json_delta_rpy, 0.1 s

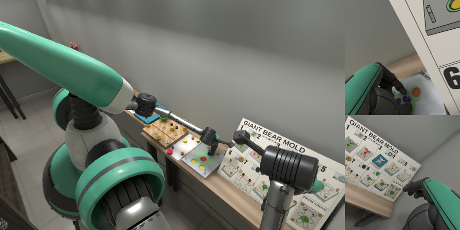R 338 -401 369, 0 0 -100, 100 0 0, 96, tips 15 -12 123, 21 106 124, 4 106 125, -13 107 122, -28 104 102. L 539 -1 33, 0 0 -100, -87 -49 0, 8, tips 15 -30 124, 15 -62 126, 7 -44 65, -10 -42 57, -22 -41 53. Base. Camera -12 -479 810, 42 68 -60, 83 -55 -3

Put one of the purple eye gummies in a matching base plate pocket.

{"left": {"position": {"x": 0.1, "y": -0.3, "z": 3.6}, "grip": 0.09}}
